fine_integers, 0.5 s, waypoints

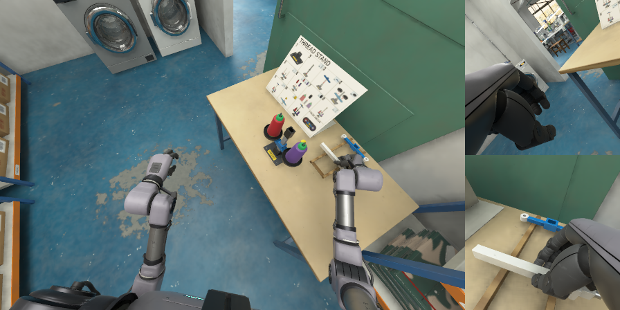R 563 -447 46, 33 26 -91, 61 -79 0, 8, tips 15 36 124, 21 59 126, 5 59 125, -12 41 58, -27 38 53. L 408 291 120, 43 6 -90, -90 -4 -43, 25, tips 15 -27 124, 22 -67 125, 5 -67 125, -11 -40 66, -27 -38 59. Base. Head 9 67. Camera 218 10 738, 39 6 -92, 16 -99 0
56279,-44703,4598,-27764,-9534,-6165,802,1458,3563,12400,2146,5863,12552,500,5866,12515,-1160,4136,5757,-2733,3842,5341,40820,29139,11960,-20118,19041,-3924,2466,1453,-2699,12422,2223,-6676,12534,500,-6654,12536,-1131,-4020,6619,-2704,-3756,5922,0,0,0,1603,11629

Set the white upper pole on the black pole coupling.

57618,-41877,10887,-27067,-13382,-6244,0,1890,6523,11048,2046,4166,11853,500,4537,11879,-1164,4268,5553,-2748,3999,5113,40852,29074,11989,-20118,19039,-3930,2447,1461,-2688,12421,2186,-6685,12531,500,-6659,12533,-1157,-4076,6558,-2709,-3754,5930,-1,2,0,1602,11629
